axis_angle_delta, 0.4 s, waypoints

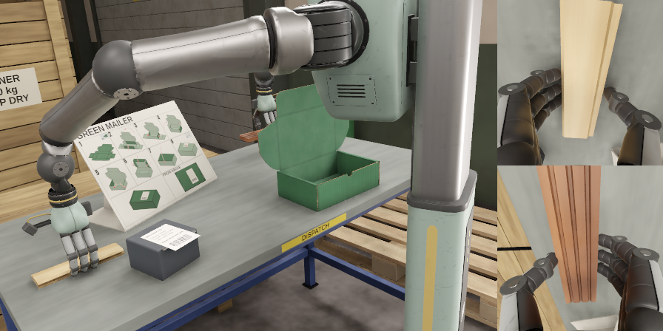R 599 -460 85, 7 -2 -100, -92 38 -7, 51, tips 0 -39 144, 23 30 146, 0 30 146, -23 29 146. L 601 447 17, -1 1 -100, 94 -34 -1, 58, tips 0 42 145, 23 -34 147, 0 -34 147, -23 -34 146. Base. Camera -256 1017 541, 51 -80 -33, -85 -51 -8

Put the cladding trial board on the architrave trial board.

right position: 0.0 0.1 0.1; rotation: -0.84 -0.53 -0.05 0.1; gripper: 3.6; thumb: 0.0 1.8 -0.3; index: 0.0 -0.9 -0.2; middle: 0.0 -0.9 -0.2; ring: 0.0 -0.9 -0.2
left position: -0.5 0.2 -0.8; rotation: 0.22 0.97 -0.03 1.1; gripper: 3.8; thumb: 0.0 -2.0 -0.3; index: 0.0 1.1 -0.2; middle: 0.0 1.1 -0.2; ring: 0.0 1.0 -0.2
base: 0.0 0.0 0.0
